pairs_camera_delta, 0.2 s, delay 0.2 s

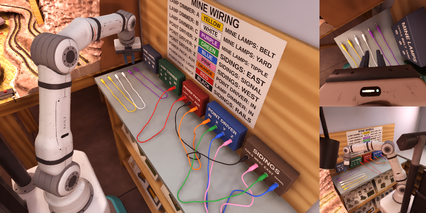R -142 -215 1106, -3 53 85, 98 -14 12, 21. Camera 727, -2 -72 -69

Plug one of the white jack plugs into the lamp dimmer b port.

position x=-43 y=-1 z=+62 rotation rx=+0.1 ry=-12.9 rz=-11.9
